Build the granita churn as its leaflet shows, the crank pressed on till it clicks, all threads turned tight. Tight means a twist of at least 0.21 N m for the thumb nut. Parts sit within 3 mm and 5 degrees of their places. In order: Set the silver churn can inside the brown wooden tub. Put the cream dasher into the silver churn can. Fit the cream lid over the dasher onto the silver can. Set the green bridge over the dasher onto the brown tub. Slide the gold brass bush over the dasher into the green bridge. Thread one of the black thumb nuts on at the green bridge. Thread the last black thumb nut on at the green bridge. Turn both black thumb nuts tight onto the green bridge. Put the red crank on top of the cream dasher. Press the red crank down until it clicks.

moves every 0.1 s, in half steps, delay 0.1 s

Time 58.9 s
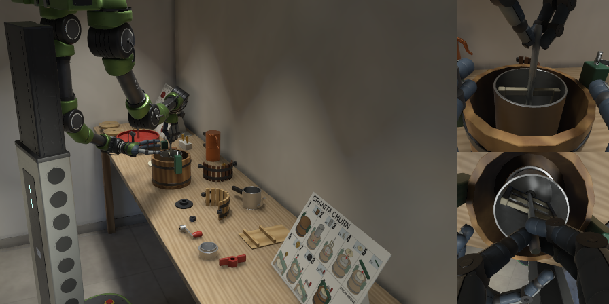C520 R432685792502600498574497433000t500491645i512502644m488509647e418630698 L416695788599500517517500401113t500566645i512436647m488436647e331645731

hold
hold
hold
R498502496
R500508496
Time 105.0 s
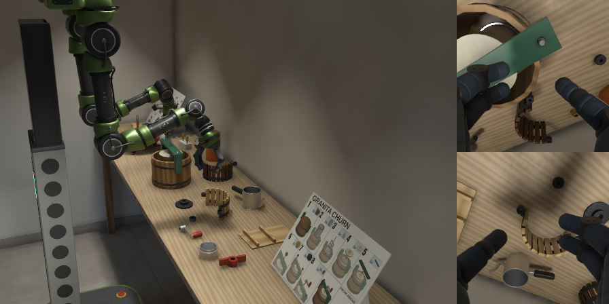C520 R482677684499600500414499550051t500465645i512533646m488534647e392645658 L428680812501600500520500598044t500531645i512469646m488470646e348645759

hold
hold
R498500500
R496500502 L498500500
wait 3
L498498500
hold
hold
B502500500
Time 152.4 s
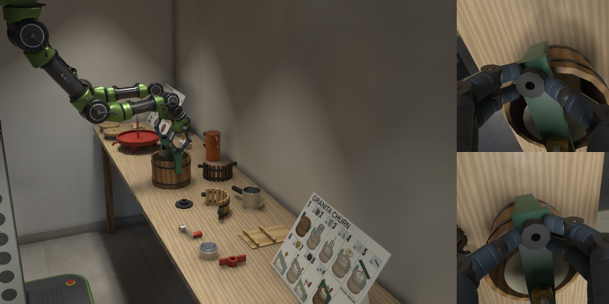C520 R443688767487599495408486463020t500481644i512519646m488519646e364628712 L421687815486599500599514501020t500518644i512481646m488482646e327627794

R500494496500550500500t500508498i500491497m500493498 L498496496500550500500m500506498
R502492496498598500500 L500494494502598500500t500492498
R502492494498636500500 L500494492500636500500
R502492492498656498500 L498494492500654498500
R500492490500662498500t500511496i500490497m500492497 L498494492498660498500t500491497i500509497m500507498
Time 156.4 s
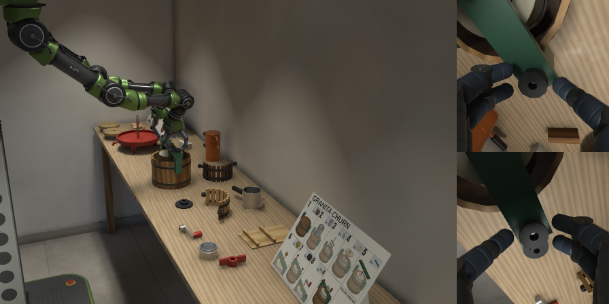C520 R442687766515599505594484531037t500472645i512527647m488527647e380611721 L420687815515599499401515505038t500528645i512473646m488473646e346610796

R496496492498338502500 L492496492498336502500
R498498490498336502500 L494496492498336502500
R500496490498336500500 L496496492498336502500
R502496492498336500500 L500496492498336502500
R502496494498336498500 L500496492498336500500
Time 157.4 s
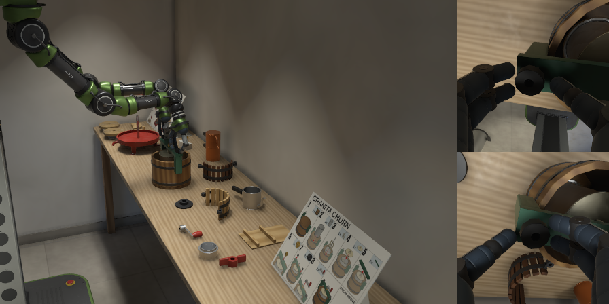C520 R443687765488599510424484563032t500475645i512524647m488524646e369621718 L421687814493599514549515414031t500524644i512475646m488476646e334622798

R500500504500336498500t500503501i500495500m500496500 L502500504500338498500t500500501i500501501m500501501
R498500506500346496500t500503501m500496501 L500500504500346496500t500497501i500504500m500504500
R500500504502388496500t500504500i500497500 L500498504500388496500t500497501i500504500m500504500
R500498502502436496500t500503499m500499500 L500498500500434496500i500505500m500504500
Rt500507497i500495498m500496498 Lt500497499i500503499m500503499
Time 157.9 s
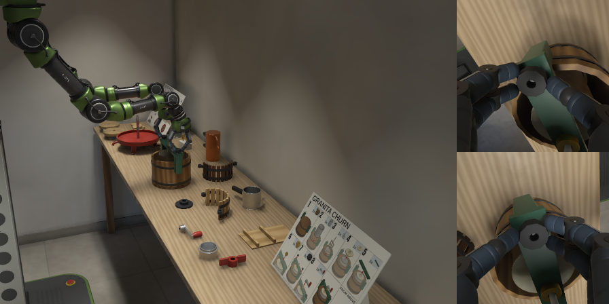C520 R443687766486599495406485471023t500479646i512519647m488520647e364627713 L421687815485599501599515493024t500521645i512479646m488480646e328627794

Rt500511496i500491497m500492497 Lt500492497i500506498m500506498
Rt500511496m500492497 Lt500493497m500505498
Rt500509498 L498498498t500492497i500507498m500506498
R498496498500508500500 L498498498500508500500i500508497
R498496498500548500500 L498496496500550500500m500507498
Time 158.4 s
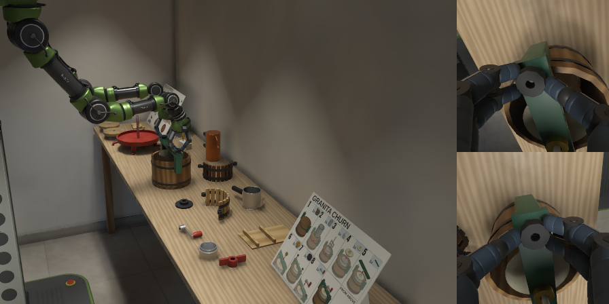C520 R443687766487599495408486464020t500481645i512518646m488519646e364628712 L421687815486599500599514501021t500519644i512480646m488482646e327628794

R500496498500596500500t500508497 L500496496500598500500t500492498i500509498
R502496496500634500500 L500496494498636500500i500508498
R500496494500652498500 L500496492498654500500m500505499
R500496492498660498500t500511496i500491497m500491497 L498496492498662498500t500492497i500509497m500506498
R498496492498664498500t500512496i500490497m500490497 L496496492498664498500t500490497i500510497m500508498
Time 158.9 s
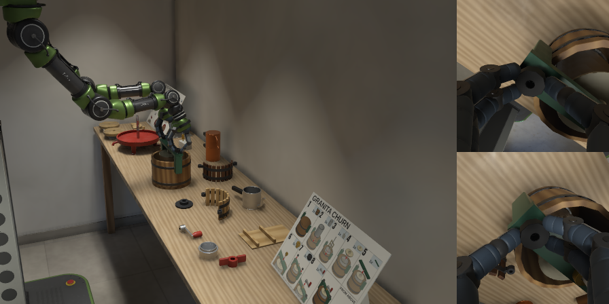C520 R443687766486599505407485533020t500481645i512518646m488519646e365625715 L421687815488599510574516435020t500518645i512480646m488482646e330625796

R496496492498664498500t500513495i500489496 L496496492496664498500t500489496i500512496m500510497
R496496492498664498500m500489496 L494496494496664500500
R494496492496664500500 L494496494498664500500i500513496
R492496494498666502500 L492496496498664500500m500511496
R492496494498666502500 L492496496498664502500
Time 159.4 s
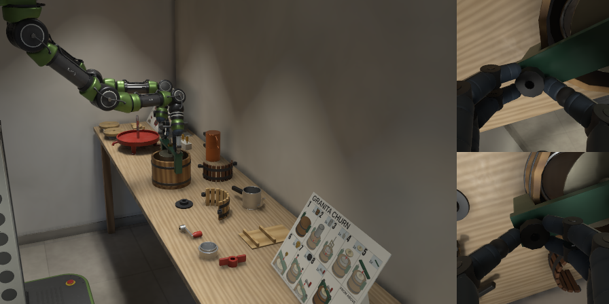C520 R443687766499599515489485598019t500481645i512517646m488518646e373617721 L420687815504599515474515405019t500518644i512480646m488482646e339617799

R490496496498664502500 L492496498498664502500
R490496498498664502500 L492496498500666502500
R490494498500664504500 L492496500500666502500
R490494500502664504500 L494496500502666502500
R492496500502664502500 L494496500502664502500
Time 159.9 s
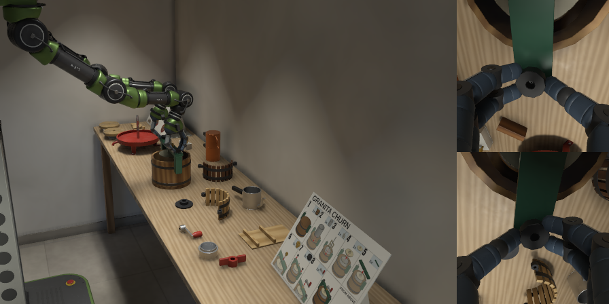C520 R442687766513599507584485552019t500481645i512517646m488518646e380609723 L420687815515599502403515482019t500518645i512481646m488483646e346610798

R492496502502664502500 L494496502504664502500
R492496504502664502500 L496496502504664502500t500488495i500510496m500509497
R494496504504666502500 L498496502504666500500
R496496504504666502500 L498496502504666500500
R498496504504666500500 L500496502504666498500
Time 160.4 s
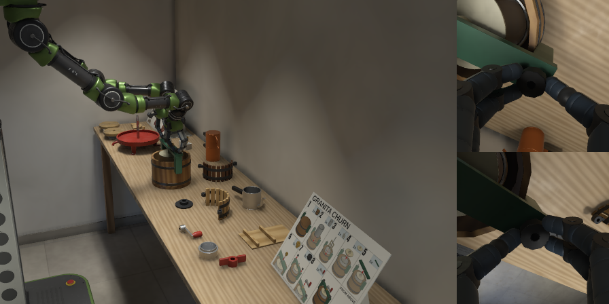C520 R442688767513599491584485448019t500481645i512517646m488518646e377616717 L420688816509599487441516579019t500519644i512482646m488483646e342615793

R498496504504666500500 L500496502504666498500
R500496504504664498500 L502496500504666498500
R500496502504664498500t500510497i500492498m500493498 L502498500504664498500t500490497i500507498m500506498
R502496500504664498500t500503499i500497499m500497499 L502498498504664496500t500497499i500502499m500502499
R502496498504648498500t500499500i500501500m500501500 L502498496502648494500t500501500i500499500m500499500
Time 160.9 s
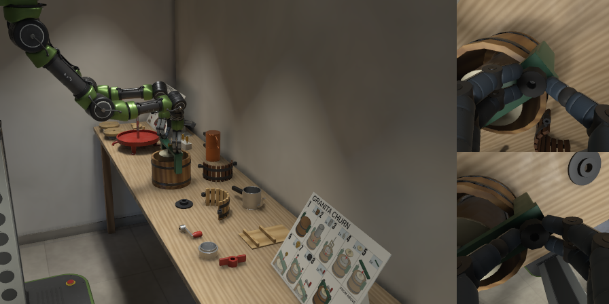C520 R443688767498599485489484402020t500481645i512517646m488518646e369625711 L421688816491599486547516587020t500520644i512482646m488484646e332624791

R502496500504564498500t500498500i500502500m500502500 L502496498502564496500t500502500i500498500m500497500
R500494502502468498500t500498500i500504500m500504500 L502494500502468496500t500503500i500497500m500496500
R498494504502392498500t500497500i500505500m500505500 L500494502502392498500t500503500i500496500m500495500
R496496504502356498500t500494500i500508500m500506500 L498496504502356498500t500506500i500494500m500492500
R494500504502342500500i500506500 L496498506502342500500
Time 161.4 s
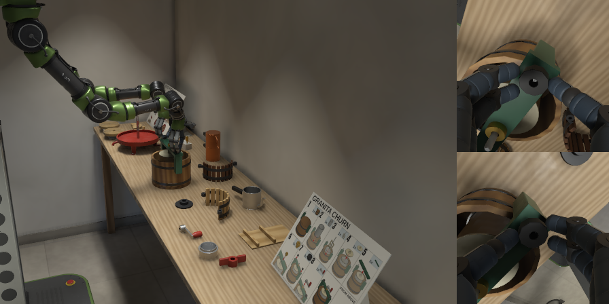C520 R443687767497599485479485403028t500477645i512522646m488523646e367626711 L421687815491599487555515582028t500524645i512478646m488479646e330626791

R492498502502338500500m500503500 L494498506504338500500t500504501m500495501
R490496500502336500500 L492498504504336500500t500501501
R490496498502336502500 L490496502504336500500i500499501
R490496496502336502500 L488496500502336500500i500499500
R490496496500336504500 L488496498502336502500
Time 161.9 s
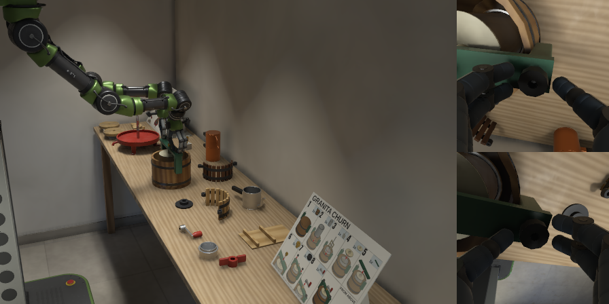C520 R442687767512599491577485438037t500472645i512527646m488526646e375619715 L420687816508599487451515586038t500528646i512473647m488473647e339618792

R490496494500338504500m500501500 L490496496500336502500
R492496494500338504500 L490496496500338502500
R492496492500338502500 L492496496500338502500
R494496492500336502500 L492496494500338502500
R496496490498336502500 L494496492498336502500
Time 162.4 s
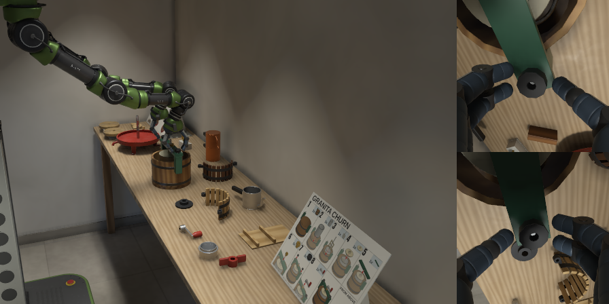C520 R442687766513599506590485542037t500472645i512527646m488527646e380610721 L420687815515599501401515494038t500528646i512473646m488473647e346610796

R498496492498336502500 L494496492498336502500
R500496492498336500500 L496496492498336502500
R500498492498336500500 L498496492498336502500
R502496494498336498500 L500498492498336500500
R504496494496336498500t500503500i500497500m500497500 L502498492498336500500t500497500i500503500m500503500
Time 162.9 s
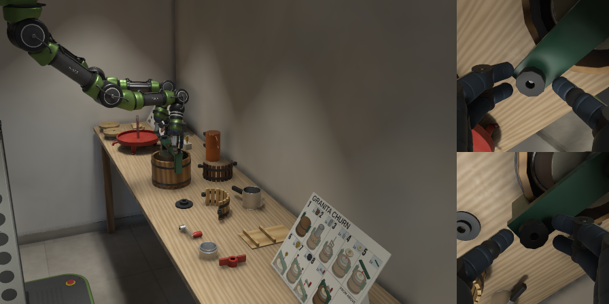C520 R442687766500599515501485599037t500472645i512527646m488527646e375614723 L420687815505599514463515409038t500528646i512473646m488473647e342614799

R504496496498336498500i500498500m500498500 L502498494498336498500t500496499i500502500m500503499
R504498498498336498500i500498500 L504496496498336498500t500497500i500502500m500503500
R504500500498336498500t500504500i500497500m500498500 L504498498498336498500t500495499i500503500m500504500
R502500502500336498500t500508498i500493499m500494499 L504500500498336498500t500491498i500506499m500507499
R500500504500338496500t500504500i500496500m500496500 L502502502498336498500t500495500i500504500m500505500
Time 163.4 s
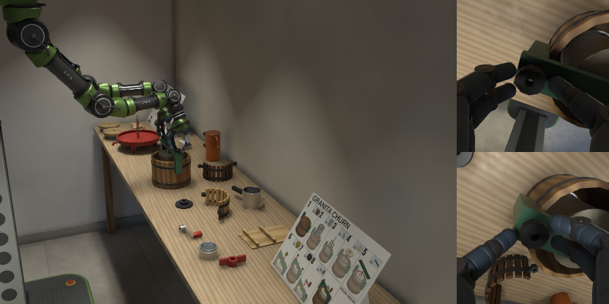C520 R443687766486599506411485543030t500476645i512524646m488525646e367623717 L421687814489599511566516427029t500523645i512476646m488477647e332623797

R498500504502346496500t500503501i500496501m500496501 L500500504500346496500i500504500m500504500
R498500504502388496500t500498501i500497501m500497501 L500498504500388496500i500500501m500500501
R498500504502434496500t500501500i500501500m500501500 L498500502500436496500t500494498i500504499m500504499
Rt500506498i500497499m500497499 L498500502t500488495i500508497m500508497
Rt500512496i500493497m500493497 Lt500486494i500510496m500510496
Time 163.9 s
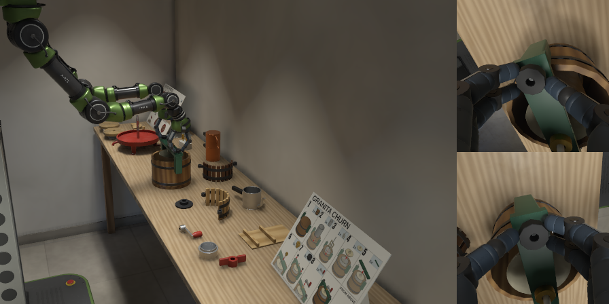C520 R443687766487599495407486465025t500478645i512520647m488520646e364628712 L421687815486599500599514498022t500520645i512479646m488481646e327628794

Rt500509497m500494498 Lt500486495i500511497m500510497
Rt500506498i500494498m500496499
R498496498500510500500t500507498i500493498m500495499 L496498500500508500500i500511497
R498496498498550502500 L496498502502550502500
R500496498498598502500t500509497i500492498m500493498 L496498502502598502500
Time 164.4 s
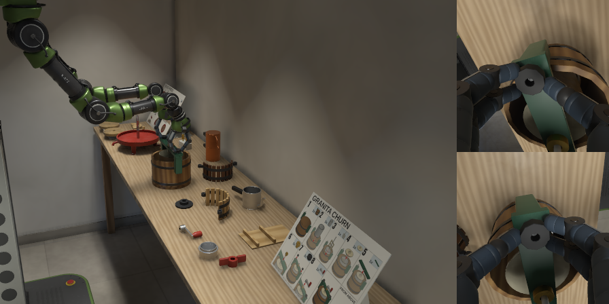C520 R443688766487599496407487465021t500481645i512519646m488519646e363628712 L421688815486599500599514498020t500518644i512480646m488482646e327628794

R500496496498636502500 L496498500500636500500
R500496496498656500500 L496498498500656500500
R498496494498662498500 L496498498498662498500
R498496494498664498500t500511496i500491497m500493498 L496498498498666498500
R496496494498664498500t500512496i500490497m500492498 L496498498496666498500
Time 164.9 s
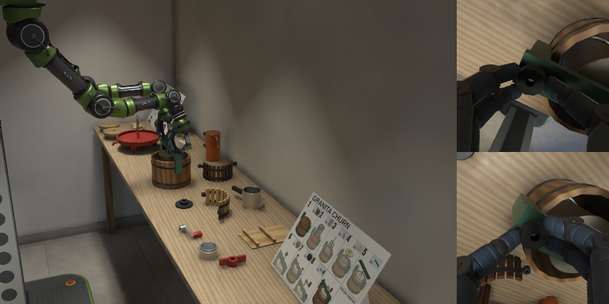C520 R443688766487599508417484554020t500481645i512519646m488518646e367623717 L420688814491599513559516421020t500518644i512480646m488482646e331624797

R494496494498664498500t500513495i500489496m500490497 L494498498496666500500
R494496494498664498500 L494496498496666500500
R492496494498664500500 L494496498496668500500
R492496496498664502500 L494496498496668502500
R490496496498664502500 L494496498496666502500
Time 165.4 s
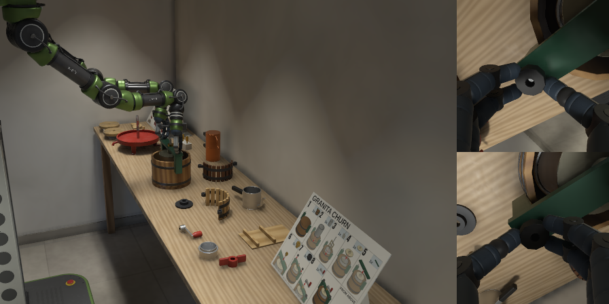C520 R442688766502599515512484598019t500481644i512518646m488518646e375614722 L419688815508599514454516413020t500518644i512480646m488483646e340616799

R490496498498664502500 L494498498498666502500
R490496500498664502500t500511496i500490497m500492497 L494498500498666502500
R490496500500664502500t500513495i500489496m500491496 L494498500500666504500
R492496502500664502500 L494498500500666504500
R492496504500664502500 L494498500500666504500
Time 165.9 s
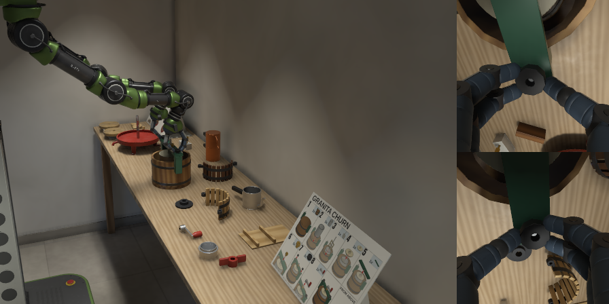C520 R442688766515599505594485531019t500482644i512518646m488518646e380610722 L420688816516599500401516503020t500518644i512480646m488483646e345610797

R494496504502664502500 L494498500500668504500
R494496504502664502500 L496498500502668502500
R496496504502664502500t500511497i500490497m500492498 L496498500502668502500
R496496504502664502500t500512496i500489496m500490497 L496498500502666502500
R498496504502664500500 L496498500502666502500
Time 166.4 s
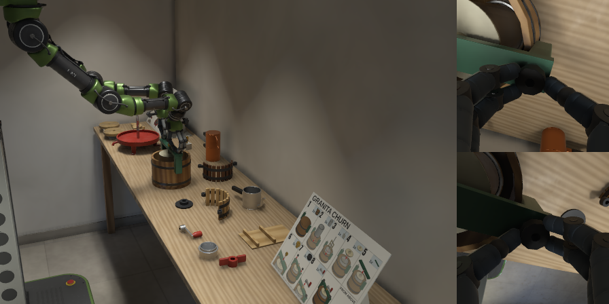C520 R442688767510599489569485429019t500482644i512518646m488518646e375618715 L421688817507599486460516590020t500518644i512480646m488482646e340618793

R500496504502664500500 L496498498504666502500
R500496502502664498500t500509497i500492497m500493498 L496498498502666500500t500490497i500509497m500506498
R500496500502664498500t500503499i500497499m500498499 L496498496502666498500t500497499i500503499m500502499
R500496498502646498500t500499500i500501500m500501500 L496498496502650498500t500501500i500499500m500499500
R500496500502564498500t500498500i500502500m500502500 L496498500502566498500t500502500i500497500m500498500
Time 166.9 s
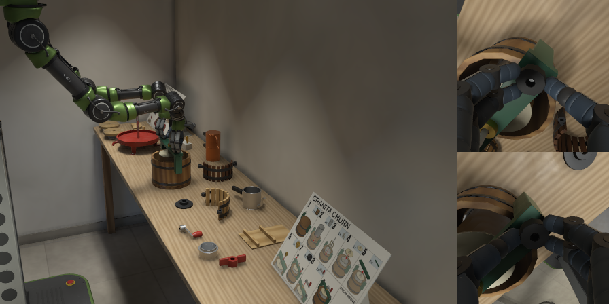C520 R443688767494599486466485407021t500480645i512519646m488518646e367626711 L421688816490599488564516575021t500520645i512480646m488482646e331626792

R500496502500468498500t500497500i500503500m500503500 L496496502502470498500t500502500i500496500m500496500
R498496502498392498500t500496500i500504500m500505500 L498496504500394498500t500503500i500495500m500495500
R496498502500356498500t500494500i500506499m500506500 L496498504500358500500t500506500i500496500m500493500
R494498502500342500500i500506500 L496500504502344500500t500506500i500497500
R492498502502338500500t500496500i500504500m500504500 L494498504502338500500
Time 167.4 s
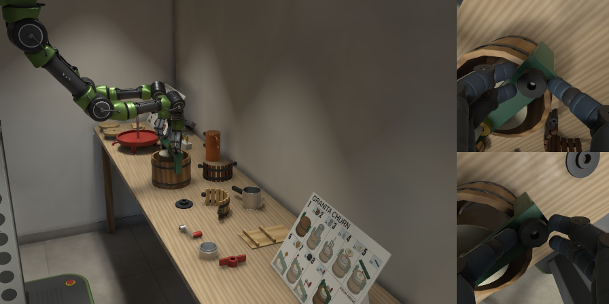C520 R442687767500599485498485401032t500475645i512525646m488524646e368625711 L420688816494599486537515592033t500525645i512474646m488476646e331625791

R490496500502336502500i500501500 L492496502502338500500t500502500
R488496498502336502500 L490496502502338500500
R490496496502338502500 L490496500502338502500
R490496494502338502500 L488496498502338502500
R492496494500338502500 L490496496502336502500
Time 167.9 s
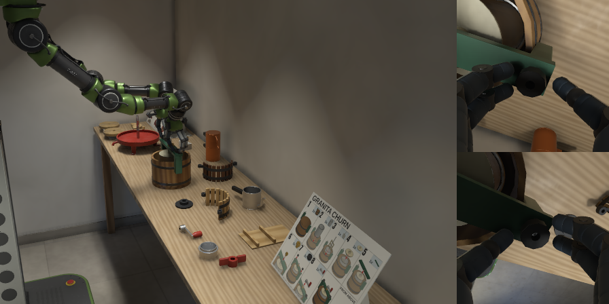C520 R442687767514599493588484455038t500472645i512527646m488527646e376617716 L420688816510599488434516574038t500528645i512473646m488473646e340617793

R492496492500338502500 L490496496500338502500
R492496492498338502500 L492496494500338502500
R494496490498338502500 L490496494498338502500
R496496492498338502500 L494494492500338502500
R498498492498338502500 L494496492498336502500
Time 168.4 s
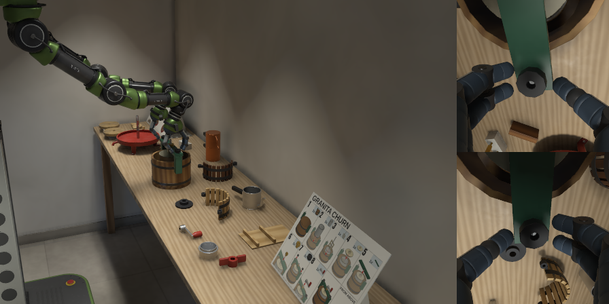C520 R442687766511599511572484567038t500472645i512527646m488527646e379611722 L420688815515599506408516463038t500528645i512473646m488473646e345611798

R500498492496336502500 L496496492498336502500
R502496492498336500500 L498496492498336502500
R502496494498336500500 L500498492496338500500
R502498494498338498500t500503500i500497500m500497500 L502498492498338500500t500497500i500503500m500503500
R504498496498338498500i500498500m500498500 L502498494498338500500i500502500m500502500
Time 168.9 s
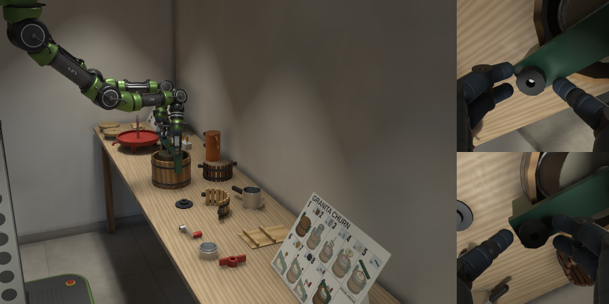C520 R443687766497599516482484597038t500472645i512527646m488527646e374616722 L420687815503599515482515403038t500528645i512473646m488473646e340616799

R504498498498338498500i500498500 L504498496498336498500t500492498i500506499m500506499
R504498500498338498500t500503500i500497500m500497500 L504498498498336498500t500487496i500511497m500511497
R502500502498338498500t500508498i500493499m500494499 L504500500498338498500t500489497i500509498
R500500504500338496500t500504500i500496500m500496500 L502500504500338498500t500502502i500498501m500502501
R498500504502346496500t500503501i500496501m500496501 L500500506500346496500t500502502i500499501m500497502
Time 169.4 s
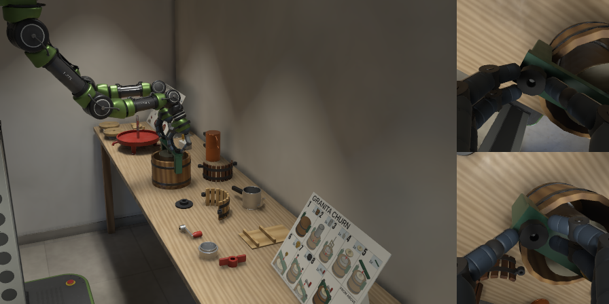C520 R443688766484599504405484526026t500478644i512521646m488522646e366624716 L421688815487599509579515441021t500519643i512480645m488482644e331625797

R498500504502386496500t500497501i500497501m500497501 L500500504500388496500t500496499i500504499m500501500
Rt500501500i500499500m500500501 L500500502500436496500t500489497i500508498m500507498
Rt500506498i500496498m500497498 Lt500491497i500506498m500506498
Rt500511496i500494497m500494497 Lt500495498i500504499m500504499
Rt500505499i500497499m500498499 Lt500494498i500505499m500505499
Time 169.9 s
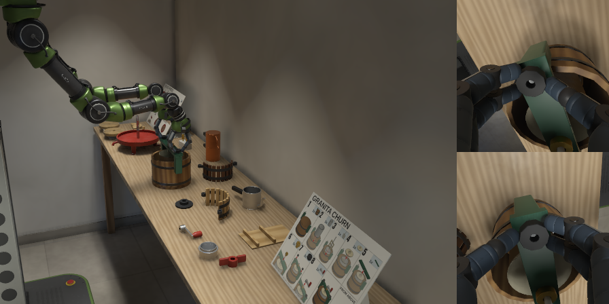C520 R443688766486599495407486467023t500479645i512519646m488519646e364627712 L421688815486599501599514497021t500519644i512481645m488482645e327628794

R498496500t500506498i500496498m500497499 Lt500492497i500507498m500506498
R498496500500508500500t500509498i500493498m500495499 L496498500500508500500t500488496i500510497m500509497
R498496500500546500500t500514495i500489496m500491497 L498498500500548500500t500483493i500514495m500513495
R500494500500592500500t500514494i500488496m500490496 L498496498500594502500i500514495m500514495
R500494500500628500500t500516494i500487496m500488496 L498496498500630500500t500481492i500516495m500515495
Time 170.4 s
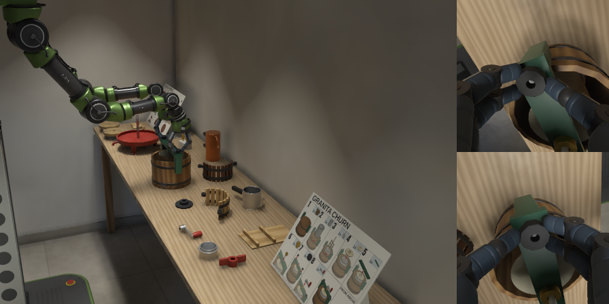C520 R443688766486599497403485478021t500480645i512518646m488518646e364627712 L421688815486599502598514486019t500519644i512482645m488483645e327628794

R500494498500648498500t500518493i500485495m500487496 L498496496498648500500
R498494496498654498500t500520492i500483494m500485495 L496496496498656498500i500516494
R498494496498658498500t500521491i500482493 L496496494496658498500
R496494494498658498500 L496496494496660498500
R496494494498658498500 L494496496496660500500
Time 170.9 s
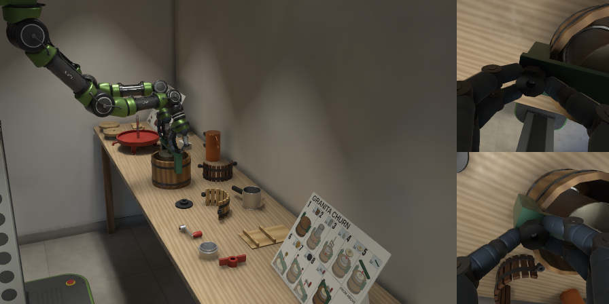C520 R443688766489599511429485569019t500481644i512518646m488517646e368622718 L420688815494599514541516410019t500519644i512482646m488483646e333623798

R494494496498658500500 L494496496496660500500
R494494496498658500500 L492496496496658500500
R492494496498658502500 L492496496498658502500
R492494498498658502500 L492496498498658502500
R492494500498658502500 L492496500498658502500
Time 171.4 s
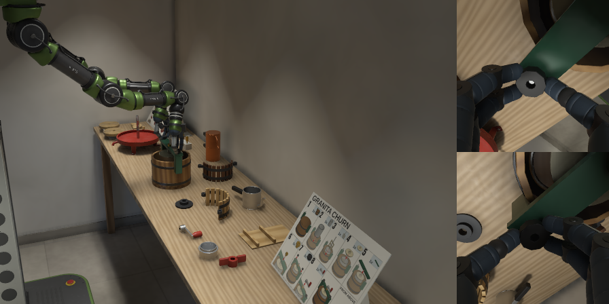C520 R442688766505599515527485595019t500481644i512518646m488517646e376613723 L420688815510599512441516421019t500519644i512482645m488483646e342614800

R492494502498654502500 L494498500498654504500
R492494502498632502500 L494498500500634504500
R494494502500608504500 L494498500500610504500
R494496502502588502500t500518493i500485494m500487495 L494496498500590502500
R494496500502578502500t500514495i500488496m500491497 L494496498500580502500
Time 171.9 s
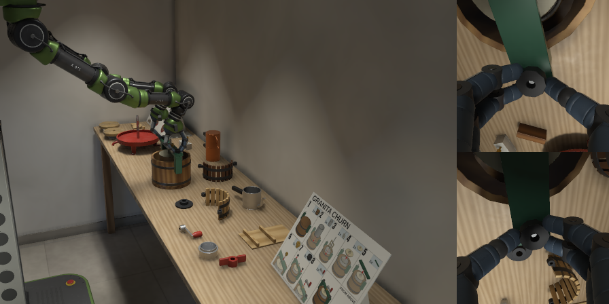C520 R442688766513599504592486536019t500481644i512518646m488517646e381608723 L420688816515599500401515499019t500519644i512482645m488483646e347609797

R494496500502574500500t500516494i500487495m500489496 L494496498500576502500
R494494500500572500500t500515494m500490496 L494498498500574502500
R494496500500572500500t500514495i500488496 L494498498500574500500
R494496502500572500500 L494498498500574500500
R494496502502572500500t500515494i500487495m500489496 L494496498500574500500
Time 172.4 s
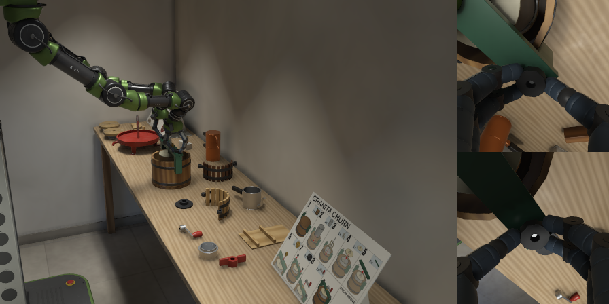C520 R442688766514599497598486486020t500480644i512518646m488518646e380612719 L420688816513599493413514548019t500519644i512482645m488483646e345612795

R496496502502570500500t500517493i500485494m500487495 L494496498500572500500
R496496500502558500500t500518493m500486495 L494498498500560502500
R494494500500544500500t500520492i500483493m500485494 L494498498500544502500m500515494
R494494500500532500500m500484494 L492498498500534500500
R494494500500526500500i500482493 L492496498500528500500t500482493i500516494
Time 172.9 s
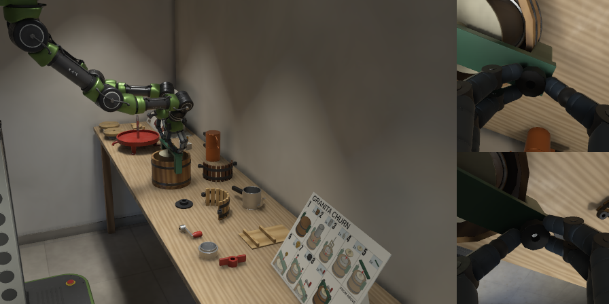C520 R442688767512599492584486448020t500481644i512518646m488518646e377616716 L420688816508599489440514579019t500519644i512482645m488483646e341616793

R496494500500524500500 L492496498500526500500
R496494500500524500500 L492496498500524500500
R496496500500524500500 L492498498500524500500
R494494500500524498500 L492498498500526500500
R494496498500496500500 L494496500500496500500
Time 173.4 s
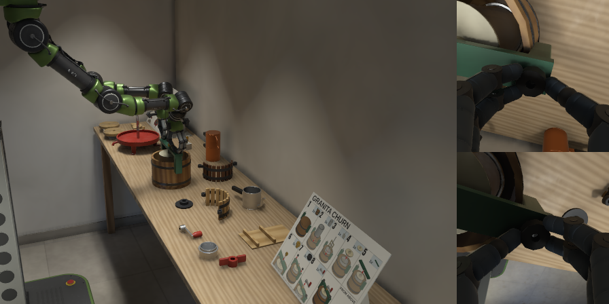C520 R442688767510599490575486435020t500481644i512518646m488518646e376617715 L420688816507599487454514588019t500519644i512482646m488483646e339618792

hold
hold
hold
hold
R494496498500512498500t500521491i500480492m500483493 L494496500500516500500t500480492i500518493m500517493
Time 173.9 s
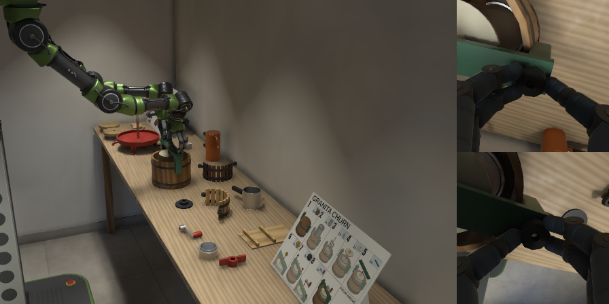C520 R442688767510599491577486437019t500481644i512518646m488518646e376617715 L420688816507599488451514586018t500518644i512482646m488483646e340618792

R494496498500526498500t500523489i500479491m500481492 L494496500500532502500t500479491i500519492m500518492
R494496498500536498500 L494496500500546502500
R494496498500540500500 L496496500500552502500i500520492
R496496498500542500500 L496496500500554500500
R496496498500542500500 L494496500500554500500
